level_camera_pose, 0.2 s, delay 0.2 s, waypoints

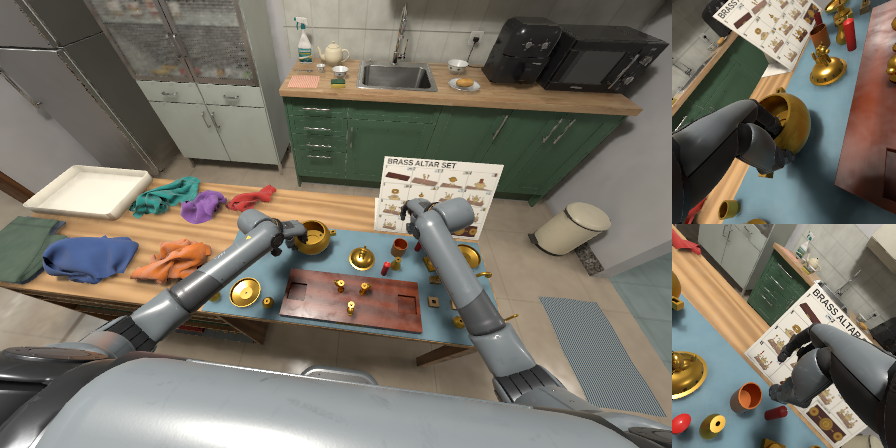R 238 586 445, -1 100 8, -13 -8 99, 22, tips 17 20 123, 26 73 125, 6 44 75, -13 40 67. L -135 684 420, -1 100 -3, -75 -3 -67, 1, tips 16 -36 124, 24 -54 124, 6 -52 123, -13 -57 121. Base. Camera 773, 0 80 60, 100 0 0
R560647361499600508487492599022t500500500i500500500m500500500r500500500 L466671355499600497425497433001t500500500i500500500m500500500r500500500 B500500500

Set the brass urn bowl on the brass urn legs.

Ri500499500m500500499 L474656344501600499419500441000t503473489i499511496m500503499r500504499
